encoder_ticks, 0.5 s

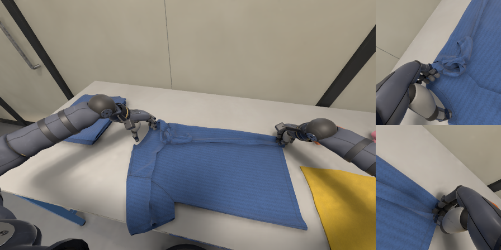R joints 67 54 -78 92 -130 55 -134, 625 -295 827, 0 0 -100, 100 1 0, 0, tips 15 46 121, 21 58 126, 4 56 125, -12 51 122, -28 53 109. L joints 43 67 -46 113 67 -60 13, 515 282 880, 0 0 -100, -88 47 0, 74, tips 15 -2 124, 21 -91 126, 4 -91 125, -12 -91 122, -27 -92 108. Torso joints 643. Base. Head 12 45. Camera 130 17 1357, 69 15 -71, 21 -98 0
2808,2663,1155,3092,572,2673,528,0,15,46,121,21,58,126,4,56,125,-12,51,122,-28,53,109,2538,2810,1521,3339,2808,1369,2190,74,15,-2,124,21,-91,126,4,-91,125,-12,-91,122,-27,-92,108,643,0,0,2048,2185,2559

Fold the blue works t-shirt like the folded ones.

2808,2663,1155,3092,571,2673,529,0,19,68,109,20,39,118,4,48,121,-12,52,122,-28,53,109,2460,2815,1515,3417,2583,1337,2512,83,15,3,124,21,-95,126,4,-95,125,-13,-96,122,-28,-97,107,643,0,0,2048,2185,2559
